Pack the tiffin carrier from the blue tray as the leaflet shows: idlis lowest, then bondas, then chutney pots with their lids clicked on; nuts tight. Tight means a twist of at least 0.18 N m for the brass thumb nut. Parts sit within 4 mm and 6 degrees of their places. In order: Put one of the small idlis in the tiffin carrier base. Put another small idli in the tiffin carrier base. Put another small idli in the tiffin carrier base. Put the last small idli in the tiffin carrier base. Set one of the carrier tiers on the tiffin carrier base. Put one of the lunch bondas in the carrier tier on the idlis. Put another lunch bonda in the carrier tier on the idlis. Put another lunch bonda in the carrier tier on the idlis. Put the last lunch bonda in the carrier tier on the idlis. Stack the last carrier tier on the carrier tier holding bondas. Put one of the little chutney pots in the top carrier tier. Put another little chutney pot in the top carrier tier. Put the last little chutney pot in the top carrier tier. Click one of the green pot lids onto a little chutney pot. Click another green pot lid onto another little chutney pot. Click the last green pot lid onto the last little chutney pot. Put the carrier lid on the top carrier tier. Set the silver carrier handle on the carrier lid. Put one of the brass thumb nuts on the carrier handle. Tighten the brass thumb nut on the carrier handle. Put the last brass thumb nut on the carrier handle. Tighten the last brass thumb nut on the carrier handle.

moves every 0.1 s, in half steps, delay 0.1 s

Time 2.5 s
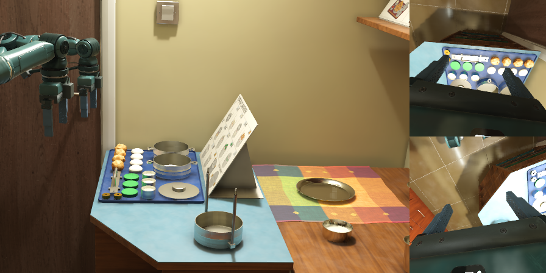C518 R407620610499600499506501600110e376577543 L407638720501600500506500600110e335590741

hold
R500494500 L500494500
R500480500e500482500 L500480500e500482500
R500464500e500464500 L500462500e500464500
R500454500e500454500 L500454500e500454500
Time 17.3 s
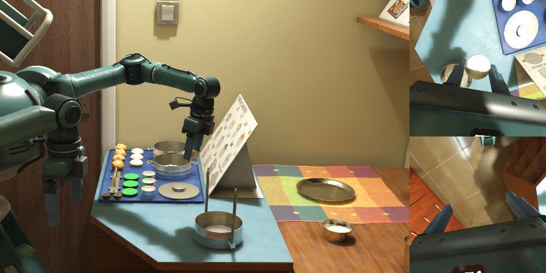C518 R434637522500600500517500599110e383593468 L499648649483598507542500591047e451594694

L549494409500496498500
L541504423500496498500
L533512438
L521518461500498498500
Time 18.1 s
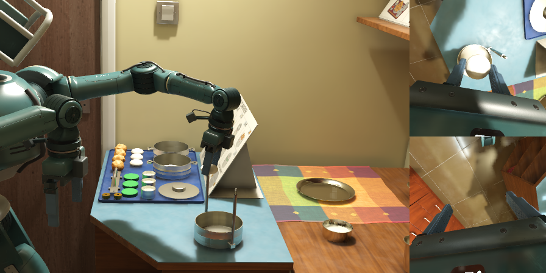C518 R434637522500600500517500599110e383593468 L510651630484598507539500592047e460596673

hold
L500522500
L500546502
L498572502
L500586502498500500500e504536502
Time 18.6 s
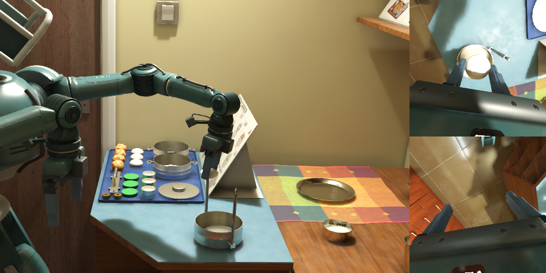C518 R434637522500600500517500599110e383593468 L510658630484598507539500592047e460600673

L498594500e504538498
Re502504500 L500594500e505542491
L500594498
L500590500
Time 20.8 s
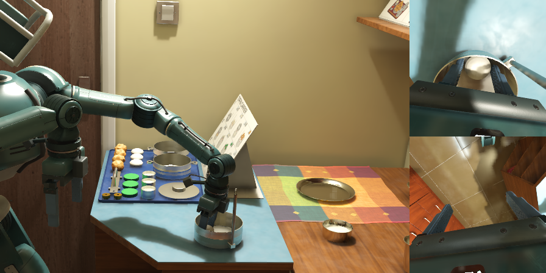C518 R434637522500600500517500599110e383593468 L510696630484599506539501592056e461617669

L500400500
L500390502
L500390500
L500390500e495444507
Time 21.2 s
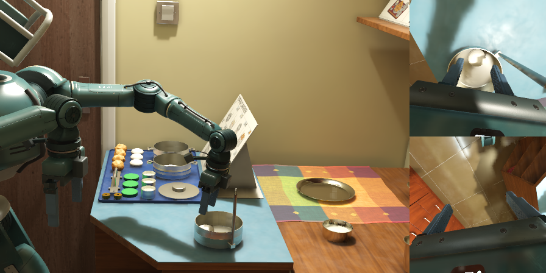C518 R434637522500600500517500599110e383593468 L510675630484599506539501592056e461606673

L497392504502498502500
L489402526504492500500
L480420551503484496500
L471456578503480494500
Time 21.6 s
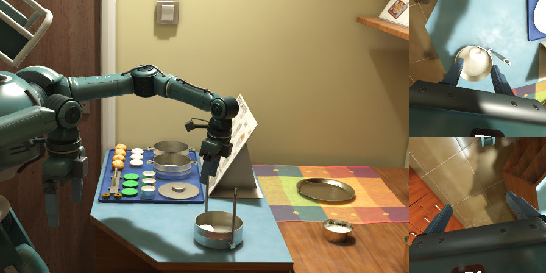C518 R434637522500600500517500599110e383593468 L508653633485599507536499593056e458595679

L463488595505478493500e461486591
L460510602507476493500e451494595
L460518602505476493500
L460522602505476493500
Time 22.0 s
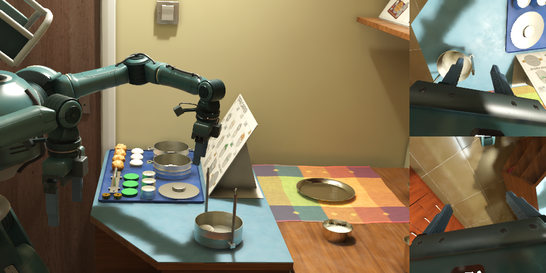C518 R434637522500600500517500599110e383593468 L500651653489599509519494598056e447594699

L460522602505476493500
L460522602505478493500
L460522602505478493500
L460522602505476493500
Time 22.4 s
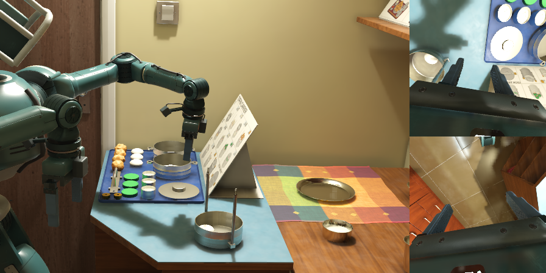C518 R434637522500600500517500599110e383593468 L491656675493599510502490599056e433599715

L460522602503476494500
L460520602503476494500
L460520602505476491500
L460522600505478491500
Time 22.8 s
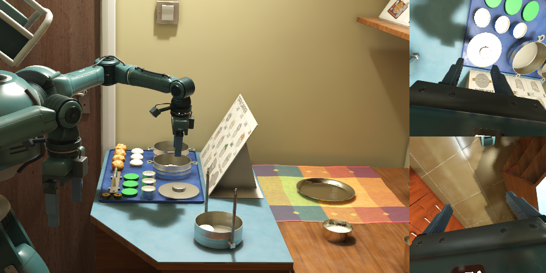C518 R434637522500600500517500599110e383593468 L482660697497599512483487598056e416605726

L460522602503478492500
L460522602503476492500
L460522602503476492500
L460520602503476492500e429530511
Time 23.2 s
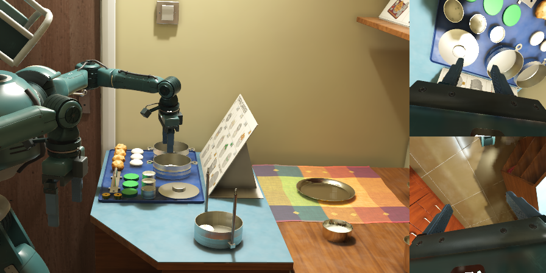C518 R434637522500600500517500599110e383593468 L473665718501599514466487593056e398611731

L460520602503476492500e434534506
L460522600503478492500e436530504
L460522600501478492500
L458522600501476492500
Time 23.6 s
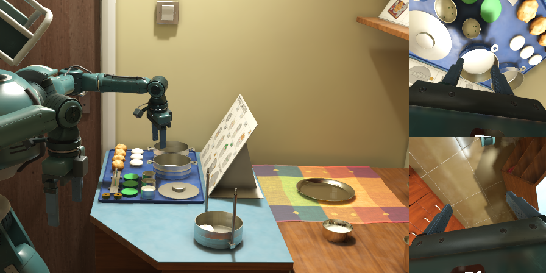C518 R434637522500600500517500599110e383593468 L464670740505599516450488586056e385617732

L460520602503476490500
L460520602503478490500
L460520602501478490500e469514496
L460520600501476490500e479516496
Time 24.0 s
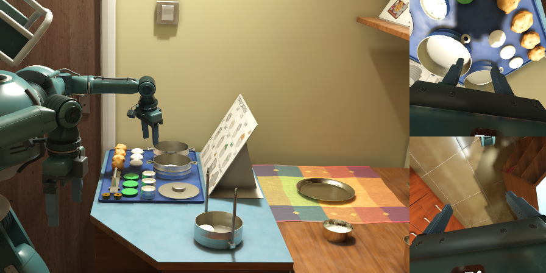C518 R434637522500600500517500599110e383593468 L455674761508598518435492576056e377619731

L460522602501476490500e485514496
L462520599501478492500e496508497
L463520595501478492500e508508499
L467524580501482492500e510504501
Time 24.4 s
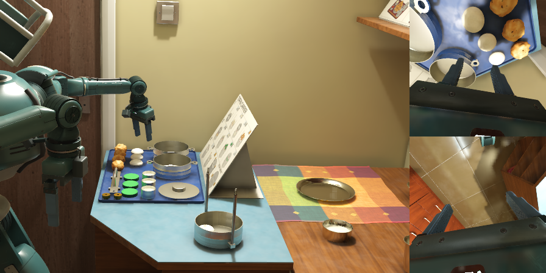C518 R434637522500600500517500599110e383592468 L446679782512597519423497563056e377622731

L475526561501486492500
L485524540502490496500
L494520521
L499512508
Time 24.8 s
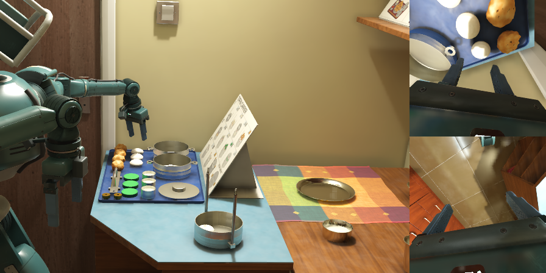C518 R434637522500600500517500599110e383593468 L441684794514597521417500556056e379622731

hold
hold
L500524500500500498503
L498548502
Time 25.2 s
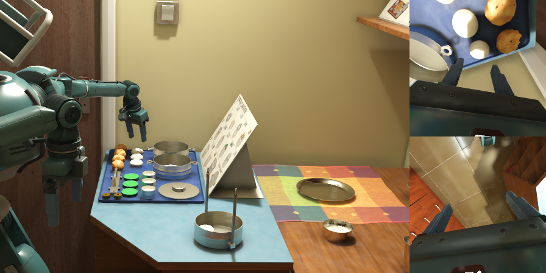C518 R434637522500600500517500599110e383593468 L441685794514597521417500556056e379622731

L500558502
L502554500
L500542500
L498528500
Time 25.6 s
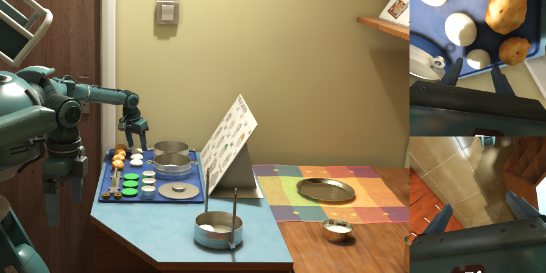C518 R434637522500600500517500599110e383593468 L441697795515597521417501556059e383624731

L500514500
hold
hold
hold
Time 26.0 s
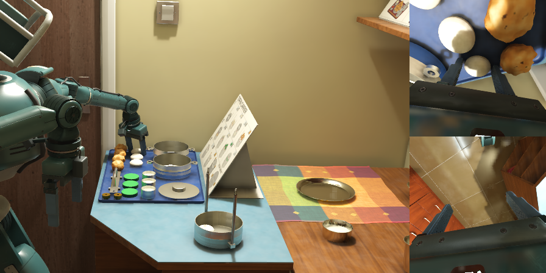C518 R434637522500600500517500599110e383593468 L440700795515597521417501556059e383624731

L500500500500500500497
hold
L500500500500500500497
hold
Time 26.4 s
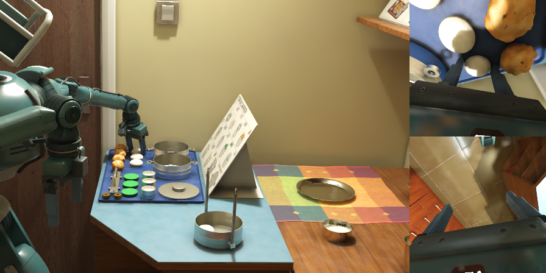C518 R434637522500600500517500599110e383593468 L440700795515597521417501556054e383624731

L500500500500500500497
hold
L500500500500500500497
hold
L500500500500500500497
hold
L500500500500500500497
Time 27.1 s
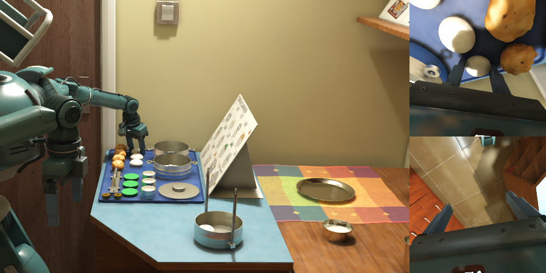C518 R434637522500600500517500599110e383593468 L440700795515597521417501556047e383624731

hold
L500500500500500500497
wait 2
L500476500
L502448498
L506424485e474492501
L514414468500498500500
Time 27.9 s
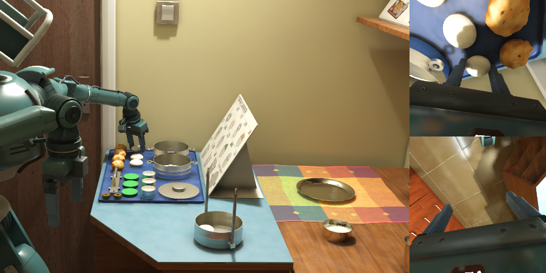C518 R434637522500600500517500599110e383593468 L441693794515597521417501556047e380623731

L529430442500496500500
L542454416
L549468403500496500500
L549474401e498496500
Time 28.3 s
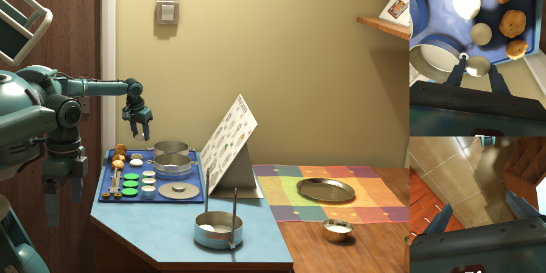C518 R434637522500600500517500599110e383592468 L448679781515596522416501554047e375621731

L550476399498496500500e514498502
L550474399e523496503
L551474401500498500500e531490504
L549474401500496500500e535486504
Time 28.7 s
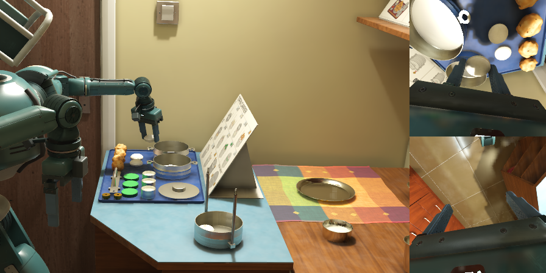C518 R434637522500600500517500599110e383593468 L459674760514597522415501552047e379620731

L549476401e543486503
L551476401498498500500
L551474401498496500500
L548474399
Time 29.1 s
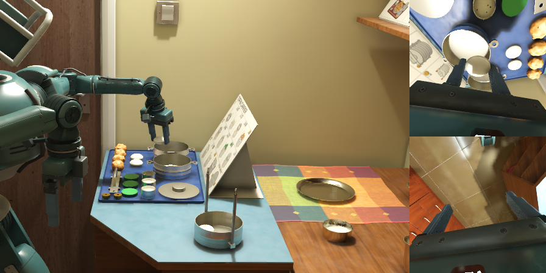C518 R434637522500600500517500599110e383592468 L470668739513597522413501550047e389616732

L549474401500498500500
L549474401500496500500
L549474401
L549474401498498500500
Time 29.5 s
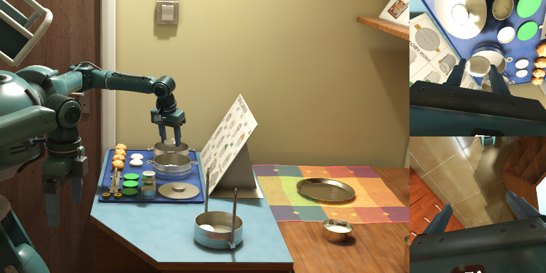C518 R434637522500600500517500599110e383592468 L481662718513597523412500547047e405609730

L549474401498498500500
L549474401498496500500e582460462
L551474401500496500500e583458454
L551472403500496498500e578462448
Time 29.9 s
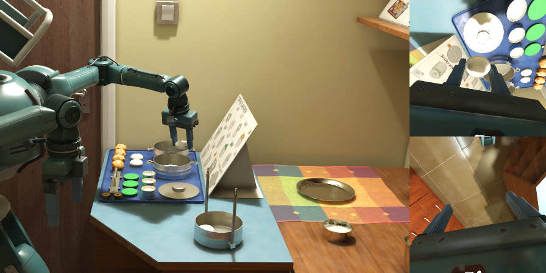C518 R434637522500600500517500599110e383592468 L491657697512597522411500545047e423600722

L549474401e576468443
L549474401498498500500e571470437
L549476401500496500500e572474427
L549476401e567476421
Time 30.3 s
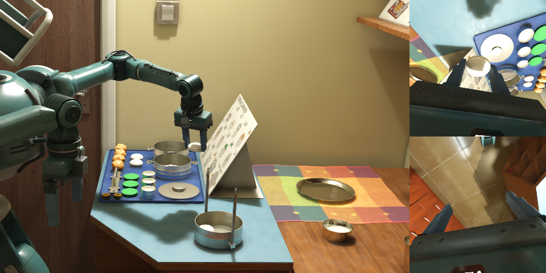C518 R434637522500600500517500599110e383593468 L502651676511597522410500543047e439594708

L549476401500498500500e560476416
L549480401498498500500
L548488399500496498500
L547496404500496498500
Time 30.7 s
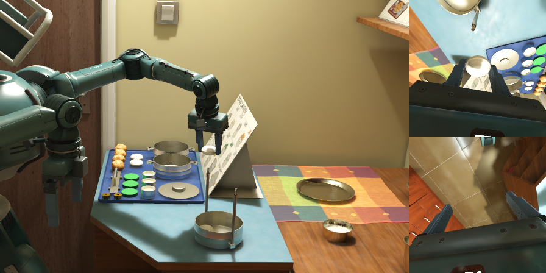C518 R434637522500600500517500599110e383592468 L513647655510597523409500541047e452590689

L540506417
L533514436
L523520459
L513518476500498498500
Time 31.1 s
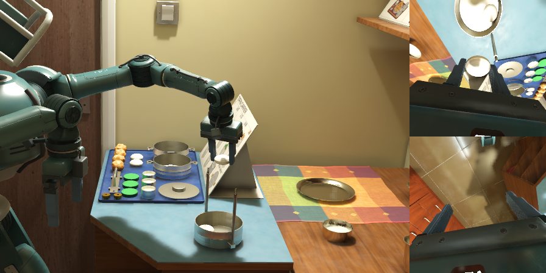C518 R434637522500600500517500599110e383592468 L521648639510597523408500539047e459593674

L505512491
hold
hold
hold
